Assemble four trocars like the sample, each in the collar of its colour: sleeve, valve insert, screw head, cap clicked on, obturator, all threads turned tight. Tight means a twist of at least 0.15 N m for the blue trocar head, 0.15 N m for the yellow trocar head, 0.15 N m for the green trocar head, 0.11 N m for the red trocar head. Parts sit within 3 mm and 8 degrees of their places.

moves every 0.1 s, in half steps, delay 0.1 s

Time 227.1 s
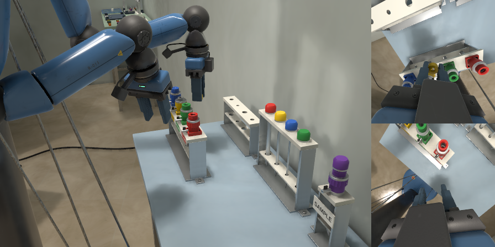C525 R480590453512595528591500459040e412551389 L503595507500600500480500402025e423554510

L451472515499476503500
L470494509499482503500
L486512504500486500500
L495512503500492500500
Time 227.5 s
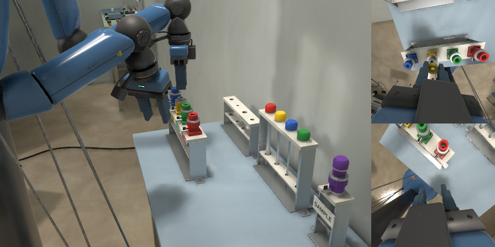C525 R480590453512595528591500459040e412551389 L493591509500600500496500400025e417555510

hold
hold
L500500500
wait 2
L500514500
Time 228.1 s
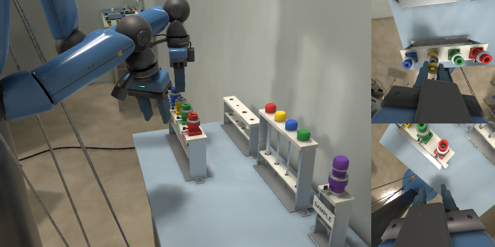C525 R481590453512595528591500459040e412551389 L493592510500600500499500400025e417555511

L498528501502500499500
L498528501
L500520500
L501516502
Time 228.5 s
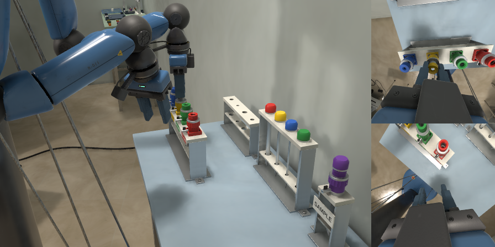C525 R481590453512595528591500459040e412551389 L493598510500600500499500400025e415555511

L500514500
L500508500
hold
hold
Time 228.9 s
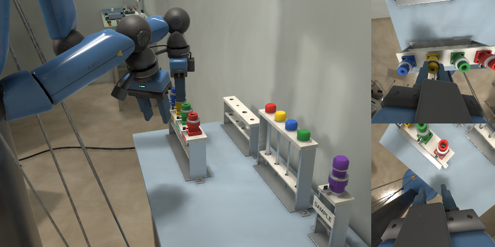C525 R481590453512595528591500459040e412551389 L493600510500600500499500400025e414555511

L500510500
L500520500
L500528500
L498536501
